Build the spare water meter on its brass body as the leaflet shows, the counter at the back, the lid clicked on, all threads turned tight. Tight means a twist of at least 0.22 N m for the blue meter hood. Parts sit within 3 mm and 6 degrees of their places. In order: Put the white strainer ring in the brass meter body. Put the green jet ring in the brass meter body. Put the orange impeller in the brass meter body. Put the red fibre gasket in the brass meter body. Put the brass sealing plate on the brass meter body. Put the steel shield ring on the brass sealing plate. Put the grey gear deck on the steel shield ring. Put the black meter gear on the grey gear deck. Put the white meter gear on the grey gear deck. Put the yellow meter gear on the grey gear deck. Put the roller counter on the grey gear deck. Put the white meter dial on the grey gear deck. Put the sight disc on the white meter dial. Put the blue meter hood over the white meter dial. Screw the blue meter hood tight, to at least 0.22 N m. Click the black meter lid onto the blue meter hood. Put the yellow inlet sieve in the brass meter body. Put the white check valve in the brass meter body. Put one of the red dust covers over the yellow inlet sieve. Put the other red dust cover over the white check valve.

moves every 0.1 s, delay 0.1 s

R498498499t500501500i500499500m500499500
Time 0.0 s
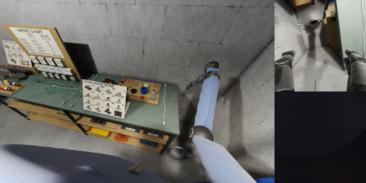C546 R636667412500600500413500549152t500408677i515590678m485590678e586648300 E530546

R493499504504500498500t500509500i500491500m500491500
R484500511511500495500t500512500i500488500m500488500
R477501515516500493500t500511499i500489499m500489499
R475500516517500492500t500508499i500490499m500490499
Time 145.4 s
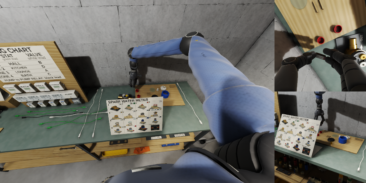C547 R486680445499600502470502405024t500476676i515518676m485527678e568550386 E484546

R489491485499463499500
R489492486499463499500
R489492486500463499500
R490493486499463499500e487483500
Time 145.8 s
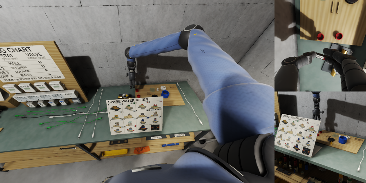C547 R481677440499600501525501403024t500476676i515518676m485527678e565543386 E484546

R490493486499463499500
R488493486499463499500
R489494485499463500500
R488495484499463500500
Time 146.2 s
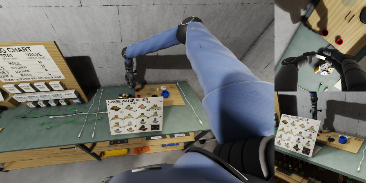C547 R477675434500600499572499431024t500476676i515518676m485527678e559536386 E484546

R489496484499463500500e492498500
R488496484499463500500e490502501
R488498483498464500500
R485499481499465500500e488498500
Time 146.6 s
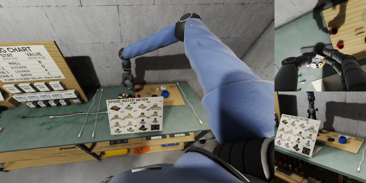C547 R473674429501600498596498472024t500476676i515518676m485527678e557534386 E484546

R484502480499470500500e492508501
R486504481499477500500e490511502
R491507487499486500500
R495509492500494500500
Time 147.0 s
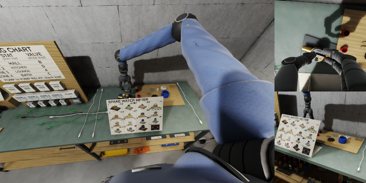C547 R467676421502600497599498512024t500476676i515518676m485527678e553534386 E484546

R498506496
hold
R499498499
hold
hold
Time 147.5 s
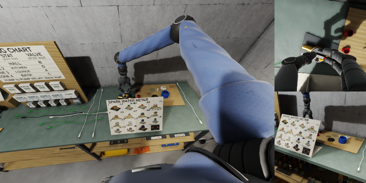C547 R467679420502600497599498515024t500476676i515518676m485527678e551536387 E484546

hold
R499502498504500498500
R498505497509501496500
R497505496511501494500
R498505496510501494500
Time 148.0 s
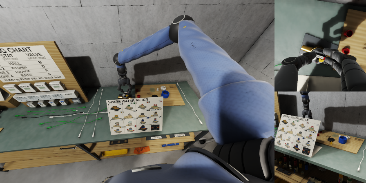C547 R466680420506600505599494514024t500476676i515518676m485527678e547535386 E484546

R499505497507501496500
R499504498
R499502499
R499500498
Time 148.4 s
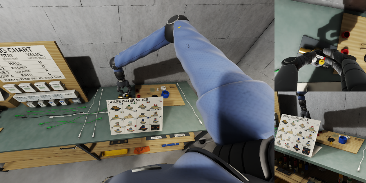C547 R466682420510599513599488512024t500476676i515518676m485527678e544536386 E484546

R498500497
R497500497499500501500
R498501499496500502500
R500501500492500504500
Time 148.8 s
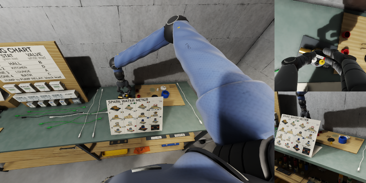C547 R466683419510599512599488512024t500476676i515518676m485526678e544536386 E484546

R501502501490499506500
R501503502490500506500
R501502501493500504500
R501501500496500502500
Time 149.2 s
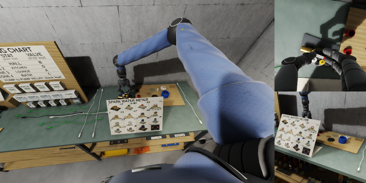C547 R466683420503600498599497513023t500476676i515518676m485526678e549539387 E484546

hold
hold
hold
hold
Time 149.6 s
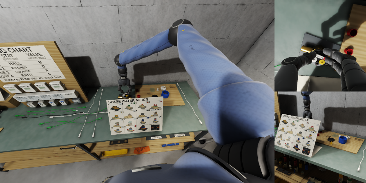C547 R466683420502600496599499514023t500476676i515518676m485526678e550540387 E484546

R500500499
R499499499
hold
R498499499
